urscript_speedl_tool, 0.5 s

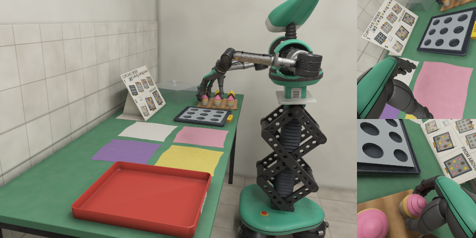R 186 535 2138, -1 100 0, -86 0 -51, 47, tips 15 14 124, 24 77 125, 7 76 125, -10 40 60, -21 40 54. L 180 352 1512, 0 100 -1, 52 -1 -85, 96, tips 15 12 123, 21 -106 124, 4 -106 125, -13 -107 122, -28 -104 102. Base. Camera 585, 1 30 95, 100 -2 0

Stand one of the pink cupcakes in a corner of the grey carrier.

speedl(in_tool([0.012, 0.016, -0.127, 0.00, 0.00, 0.00]), a=5) # right
rq_move(172) # right
set_thumb([0.001, 0.002, 0.001]) # right
set_index([-0.002, -0.002, 0.001]) # right
set_middle([0.000, -0.003, 0.001]) # right
set_ring([0.000, 0.002, -0.001]) # right
set_little([-0.001, 0.002, -0.002]) # right
speedl(in_tool([0.000, 0.000, 0.000, 0.00, 0.00, 0.00]), a=5) # left
rq_move(0) # left
set_thumb([0.000, 0.000, 0.000]) # left
set_index([0.000, 0.000, 0.000]) # left
set_middle([0.000, 0.000, 0.000]) # left
set_ring([0.000, 0.000, 0.000]) # left
set_little([0.000, 0.000, 0.000]) # left
set_base([0.000, 0.000, 0.000])
